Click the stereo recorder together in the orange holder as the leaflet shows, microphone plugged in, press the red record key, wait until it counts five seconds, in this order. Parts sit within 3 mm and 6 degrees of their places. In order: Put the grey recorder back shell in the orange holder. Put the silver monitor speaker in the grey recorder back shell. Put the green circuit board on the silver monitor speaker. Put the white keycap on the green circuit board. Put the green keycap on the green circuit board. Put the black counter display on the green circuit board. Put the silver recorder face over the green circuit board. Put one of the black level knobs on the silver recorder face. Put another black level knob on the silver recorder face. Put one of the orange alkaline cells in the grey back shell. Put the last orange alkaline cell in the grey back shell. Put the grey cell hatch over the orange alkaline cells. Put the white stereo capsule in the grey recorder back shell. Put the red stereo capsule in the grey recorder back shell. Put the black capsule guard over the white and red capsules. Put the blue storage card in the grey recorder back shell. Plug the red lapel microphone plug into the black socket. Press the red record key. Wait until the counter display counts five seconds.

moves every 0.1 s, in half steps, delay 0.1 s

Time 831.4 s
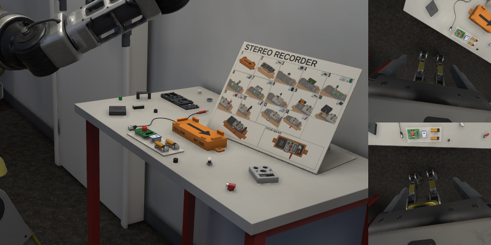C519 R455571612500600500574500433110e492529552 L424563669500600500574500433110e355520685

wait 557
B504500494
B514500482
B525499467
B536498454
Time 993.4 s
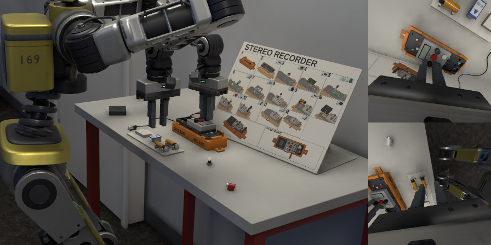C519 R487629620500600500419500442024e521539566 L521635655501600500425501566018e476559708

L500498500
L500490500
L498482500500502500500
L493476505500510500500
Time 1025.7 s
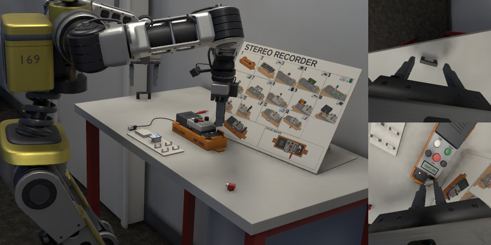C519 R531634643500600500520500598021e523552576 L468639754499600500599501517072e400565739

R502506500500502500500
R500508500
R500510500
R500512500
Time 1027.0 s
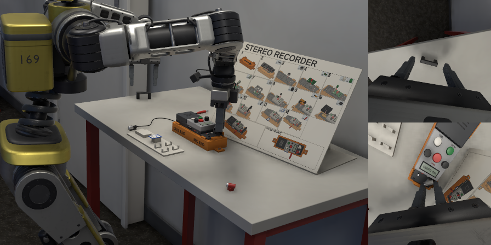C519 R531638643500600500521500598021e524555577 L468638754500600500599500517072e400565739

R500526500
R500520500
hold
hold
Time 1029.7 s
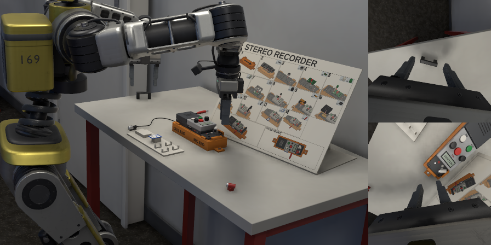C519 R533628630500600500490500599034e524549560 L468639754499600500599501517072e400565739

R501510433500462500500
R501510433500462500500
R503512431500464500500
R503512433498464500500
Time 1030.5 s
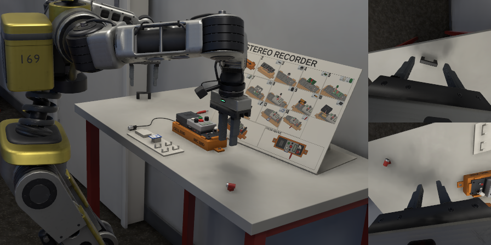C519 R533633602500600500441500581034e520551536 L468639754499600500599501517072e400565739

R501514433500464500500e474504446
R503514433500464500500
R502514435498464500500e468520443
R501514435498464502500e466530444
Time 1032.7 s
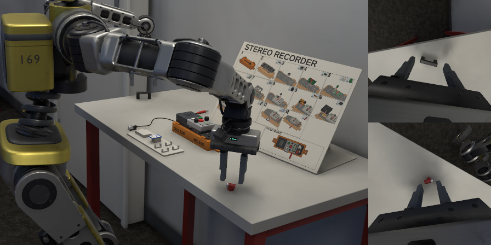C519 R535646572500600500404500529034e507560512 L468639754499600500599501517072e400565739

hold
R500502500
hold
R502500502500500500478
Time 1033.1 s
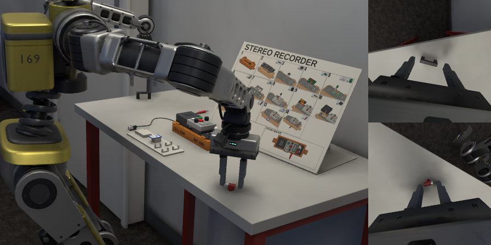C519 R535648571500600500404500528034e507562512 L468639754499600500599501517072e400565739

R500500500
hold
hold
R500494500
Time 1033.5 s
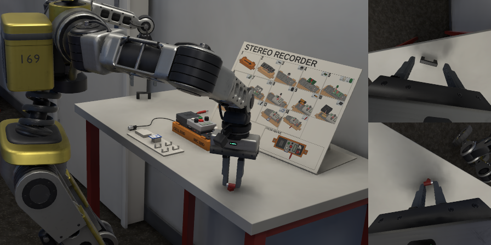C519 R535648572500600500404500528021e508562512 L468639754499600500599501517072e400565739

R500482500
R500476500500494500500
R500476500500484500500
R499476504500474500500
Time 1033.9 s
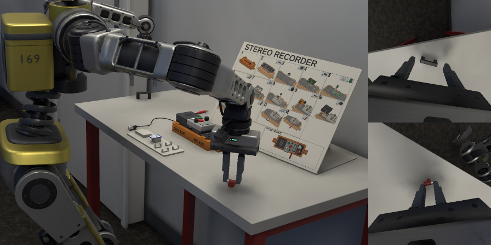C519 R535644572500600500403500524021e506561511 L468639754499600500599501517072e400565739

R499474506500466500500
R498474512500462500500
R496476520500462500500
R495480524500462500500
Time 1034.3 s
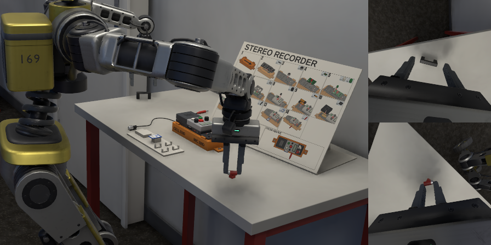C519 R534639573500600500400500502021e506560511 L468639754499600500599501517072e400565739

R495486526500462500500
R495488527500464500500
R494490529500464500500
R494492531500462500500e516488522
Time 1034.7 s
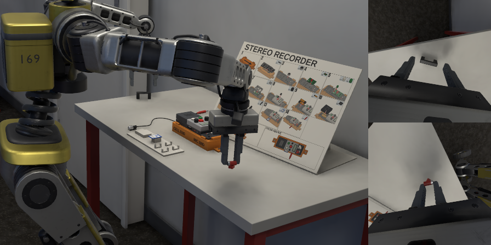C519 R533636579500600500404500474021e509559514 L468639754499600500599501517072e400565739

R494494531500462500500e517488526
R494494529500462500500e516492523
R494494529500462500500
R494494529500464500500
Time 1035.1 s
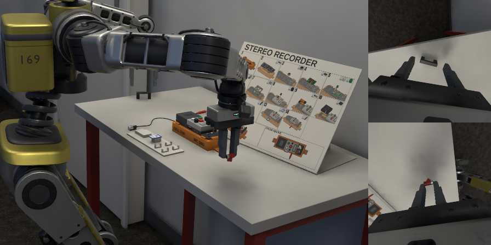C519 R532634585500600500415500447021e513556520 L468639754499600500599501517072e400565739

R494494529500464500500
R494492529500462500500
R494492529500462500500
R494494531500464500500
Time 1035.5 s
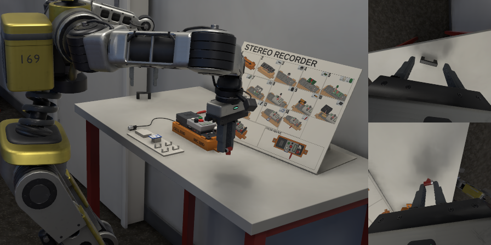C519 R531632593500600500437500422021e517555526 L468639754499600500599501517072e400565739

R494494531500464500500
R494492529500462500500
R492492529500462500500e511488529
R494494529500462500500
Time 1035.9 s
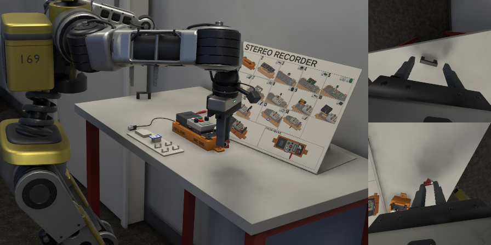C519 R529631599500600500458500409021e519555531 L468639754499600500599501517072e400565739

R494492531502462500500
R494494531502464500500
R494494529500464500500
R494494529500462500500
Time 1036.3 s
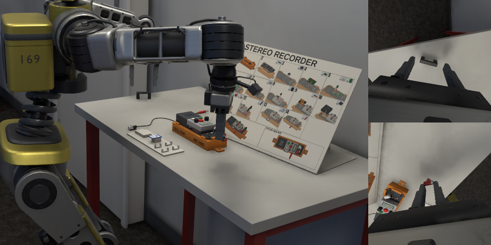C519 R528629606500600500489500401021e521553538 L468639754499600500599501517072e400565739

R494494529500462500500
R492494529500462500500
R492494531500462500500
R494494531500464500500
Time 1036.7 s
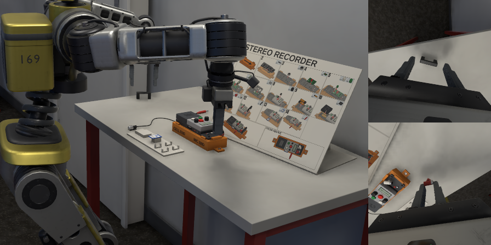C519 R527628612500600500515500401021e523553543 L468639754499600500599501517072e400565739

R494496529500464500500
R494496529500462500500
R494496531500462500500
R494496531500462500500e504494533
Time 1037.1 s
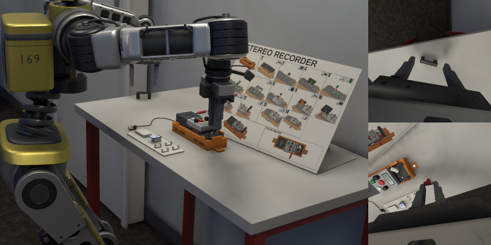C519 R525627620500600500546500411021e524554551 L468639754499600500599501517072e400565739

R494496529500464500500
R494498529500464500500
R494500531500462500500
R494500531500462500500
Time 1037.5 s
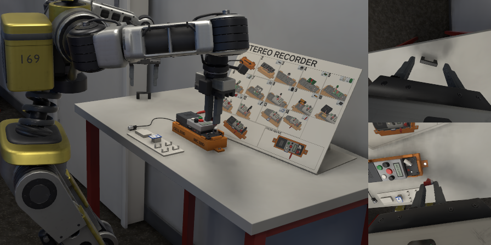C519 R524626626500600500567500426021e525553556 L468639754499600500599501517072e400565739

R494500531500462498500
R494502529502462498500
R494508529502464500500
R495514526500464500500
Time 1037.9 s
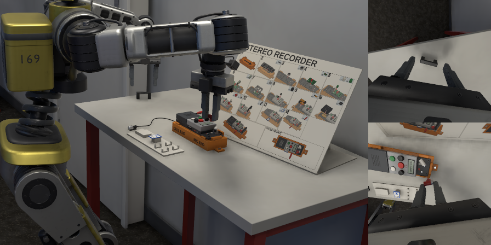C519 R522627633500600500587500451021e525555564 L468639754499600500599501517072e400565739

R497520518500464500500
R498522510500468500500
R499520504500476500500
R500516502500484500500
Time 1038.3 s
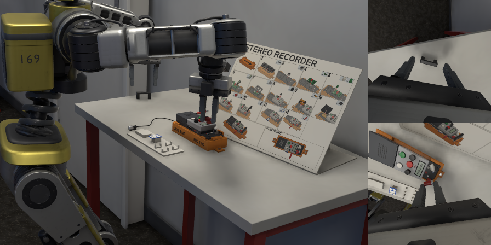C519 R522631637500600500596500473021e525557567 L468639754499600500599501517072e400565739

R500514500
hold
R500504500
hold
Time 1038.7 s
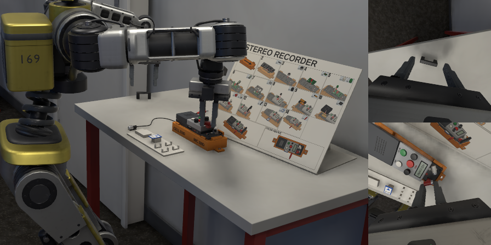C519 R522633637500600500598500480021e526559567 L468639754499600500599501517072e400565739

hold
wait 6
R498502500
R498504502
R500508502
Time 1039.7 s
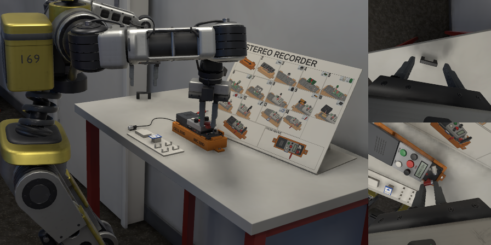C519 R521634637500600500598500480021e526559567 L468639754499600500599501517072e400565739

R500512500
R500514500
R500514500
R500512500
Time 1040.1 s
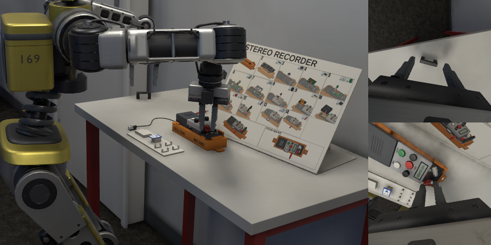C519 R521636637500600500598500480021e526561568 L468639754499600500599501517072e400565739

R500508500
R500508500
R500508500
R500508500
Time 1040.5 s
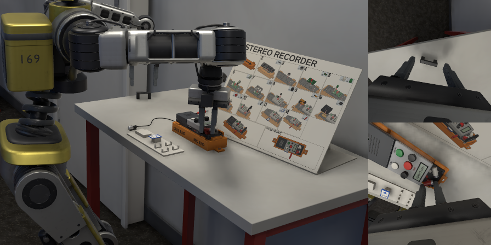C519 R521639637500600500598500480021e526562568 L468639754499600500599501517072e400565739

R500508500 L500502498
R500512500 L501508494500502498500
R500516500 L502516490500504498500
R500518500e500500502 L502524490500504500500
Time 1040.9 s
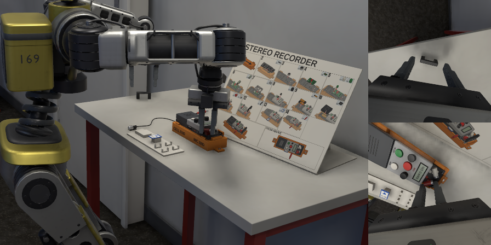C519 R521639637500600501598500480021e526562568 L468640753500600500599500516072e400565739

R500522500 L504530489500506500500
L504528493500506500500
L502524498500504500500e509498504
R500512500 L502518502500502500500e507496504
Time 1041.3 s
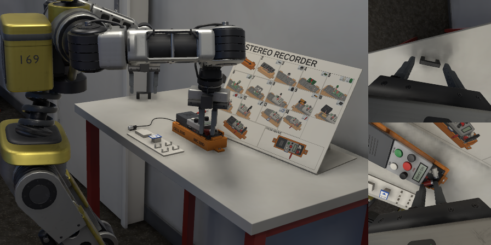C519 R521639637500600501598500480021e526561569 L468646751500600500599500512072e402565740

R500502500 L502510500500502500500e504498503
L502504500e500500500
Le500498500
hold
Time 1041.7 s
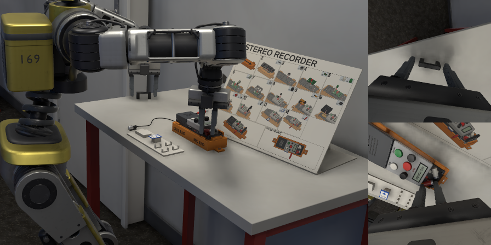C519 R522639637500600500598500480021e526561569 L469648751500600500599500511072e403565740

L500500500500500500470
hold
hold
hold
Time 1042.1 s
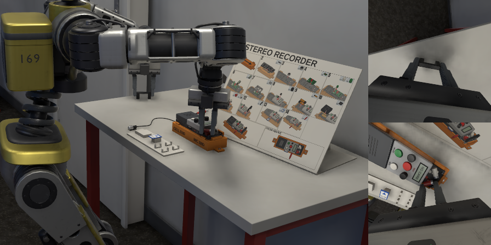C519 R522639637500600500598500480021e526561569 L469647751500600500599500511051e403565740

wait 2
R498500498
R499500496500500500510
R500502498500500500504
R500500500
hold
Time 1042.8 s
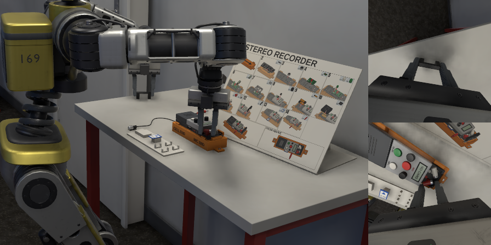C519 R521639637500600500598500480025e526561568 L469647751500600500599500511051e403565740

L500498500
R499498494 L500488500
R498492489 L500476500
R498480491 L503460494500498500500
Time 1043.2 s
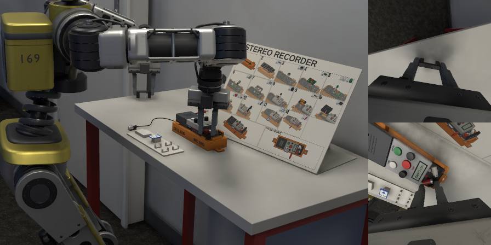C519 R521638635500600500598500480025e526560567 L469645751500600500599500511051e402565740

R499468496 L509448483500494500500
R497462495500508500500 L523454456500492500500
R489462492500520500515 L539464426500490500500
R471470480500528500500 L546474413500490500500
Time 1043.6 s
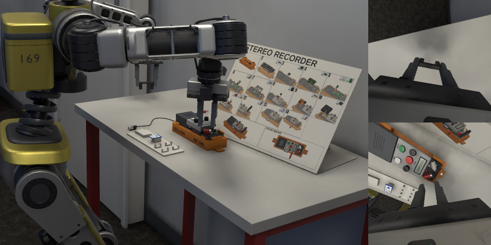C519 R520631634500600501596500473037e525556565 L474635741501600501599499517051e403563740

R452482466500534500500 L546482409500490500500
R443492458500538500500 L546484409498490502500e563480502
R441498456500538502500 L548484410498490500500
R439502456498536502500 L548484410500490500500
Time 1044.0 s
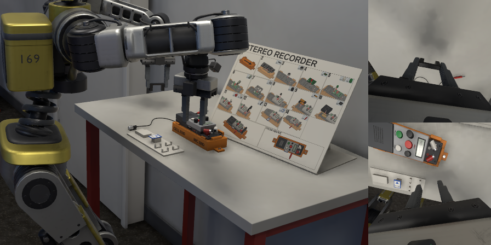C519 R510628627501600501587500451040e525554560 L483631724500600500597500523051e413561741

R439502457498536500500 L547486407500490500500
R443502460500536500500 L546484409498490500500
R446502461500534502500e499492484 L546486409498490500500
R456502467500528502500 L548486410500490498500
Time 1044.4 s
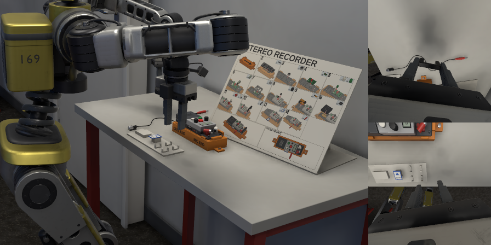C519 R495629617500600500568500427040e525552554 L494628701500600500595500532051e434557738

R464500475500522500500 L548488410500490498500
R475502483500514500500 L548492410498490500500e585486460
R486500489500508502500 L546494409498488500500
R493500495500504502500 L549496408500490500500
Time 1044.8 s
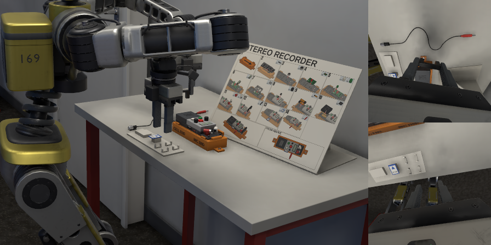C519 R490629613501600500559500420040e525552553 L504626684500600500592500538051e449554732

R496500499500502500500 L549498408500490500500
L546500409500490498500
R500500500 L546500409498490498500
L549500408498490500500e564500425
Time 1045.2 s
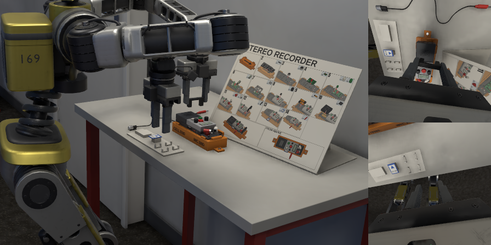C519 R489629612500600500558500419040e525552553 L514625663500600501589500546051e467554718

L548500410500490500500
L546504411500490498500
L540514418498492498500
L526526448498494498500
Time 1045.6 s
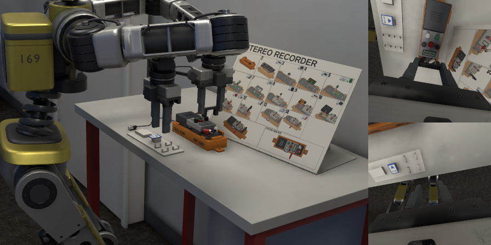C519 R489629612500600500558500419040e525552553 L525627641500600500585500553051e482556697

L512534478500494500500
L505526497
L502516500
hold
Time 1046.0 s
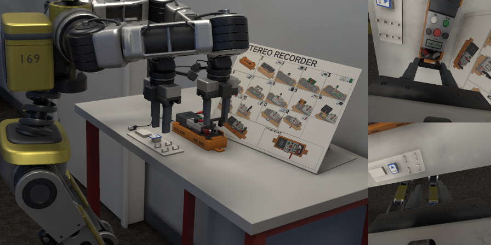C519 R489629612500600500558500419040e525552553 L527632638500600500583500555051e484559693

hold
hold
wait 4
L498502500498502498500
L498506500
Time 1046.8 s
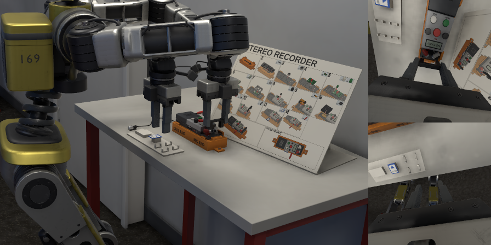C519 R489629612500600500558500419040e525552553 L527633638501600500584500555051e484560694

L498510500
L500514498
L500516498
L500514500
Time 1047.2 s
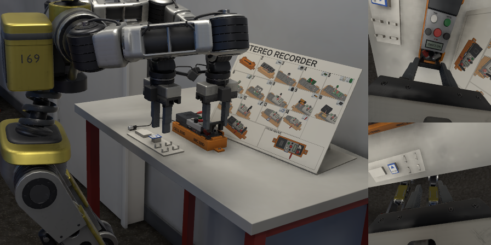C519 R489629612500600500558500419040e525552553 L527635638501600499584500554051e484561693

L500512502500500498500
L500510500
L500510500
L500510500
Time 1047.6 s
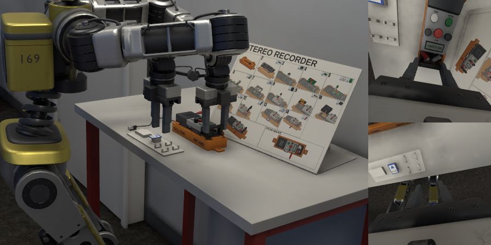C519 R489629612500600500558500419040e525552553 L527638638502600500584499554051e484562693

L500510500
L500512500
L500516500
L500520500
L500524500
